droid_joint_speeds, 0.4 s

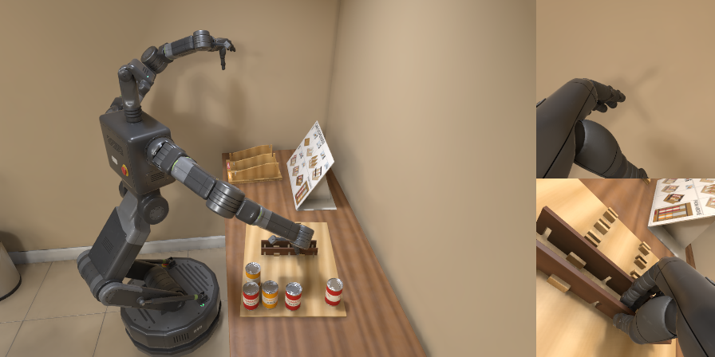R joints 43 94 -82 69 165 -54 -116, 303 -614 815, 13 0 -99, 66 75 8, 0, tips 15 39 124, 18 54 125, 5 54 125, -12 54 121, -28 53 110. L joints 129 19 -83 83 54 -105 73, 547 109 1367, 45 21 -87, -79 -36 -50, 96, tips 15 12 123, 21 -106 124, 4 -106 125, -13 -107 122, -28 -104 102. Torso joints 294. Base. Camera -478 -1281 1843, 56 61 -56, 74 -68 1

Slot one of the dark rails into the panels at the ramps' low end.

[0.47, 0.18, -0.15, 0.20, -0.34, -0.08, 0.35, 1.00, 0.000, 0.000, 0.000, 0.000, 0.000, 0.000, 0.000, 0.000, 0.000, 0.000, 0.000, 0.000, 0.000, 0.000, 0.000, 0.00, 0.01, 0.00, 0.00, 0.00, 0.00, 0.00, 0.00, 0.000, 0.000, 0.000, 0.000, 0.000, 0.000, 0.000, 0.000, 0.000, 0.000, 0.000, 0.000, 0.000, 0.000, 0.000, 0.000, 0.000, 0.000, 0.000]
